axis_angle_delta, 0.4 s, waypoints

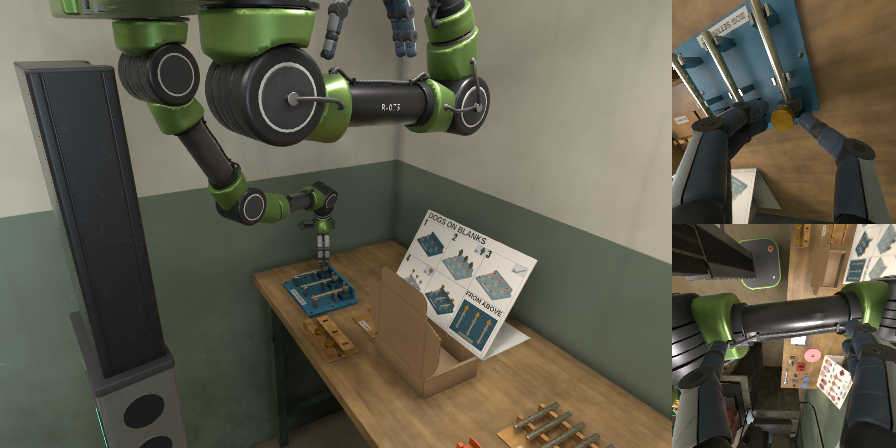R 262 -219 1630, 0 0 -100, 100 0 0, 126, tips 0 -75 146, 12 74 147, -12 74 147. L 590 374 941, -13 -20 -97, 54 81 -24, 33, tips 0 26 145, 12 -24 147, -12 -25 146. Base. Camera -189 -737 1642, 55 74 -39, 80 -60 0

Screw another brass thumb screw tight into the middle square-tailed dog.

right position: -0.1 0.1 0.0; rotation: 0.12 -0.99 0.01 0.1
left position: -0.6 -0.8 5.0; rotation: 0.17 0.18 0.97 19.6; thumb: 0.0 0.1 0.0; index: 0.0 0.0 0.0; middle: 0.0 0.0 0.0
base: 0.0 0.0 0.0
